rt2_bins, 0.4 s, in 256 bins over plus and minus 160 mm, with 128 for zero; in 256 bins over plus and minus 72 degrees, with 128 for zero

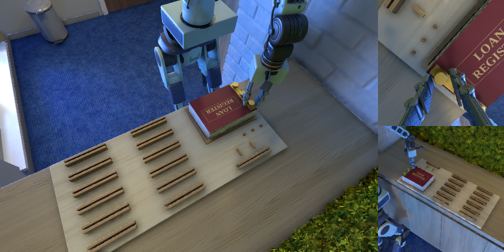R 459 -17 111, 1 0 -100, -54 -84 -1, 33. Base. Camera 716 -445 687, -41 26 -87, 49 87 3

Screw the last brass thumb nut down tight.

0 128 128 128 127 128 213 194 128 128 128
